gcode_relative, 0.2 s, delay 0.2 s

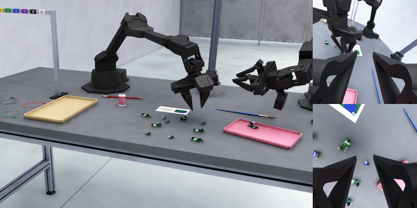R 382 -15 56, -21 14 -97, -48 85 23, 33. L 371 112 160, -42 -88 -22, -88 33 35, 31. Camera 1492 97 413, -93 -21 -30, -23 97 2

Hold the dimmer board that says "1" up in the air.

T1 G91 G1 X-1.1 Y-14.9 Z-3.1 A-6.9 B6.7 C-14.7 S32.9
T2 G91 G1 X18.4 Y-18.7 Z0.7 A-2.8 B-0.6 C-2.0 S30.9
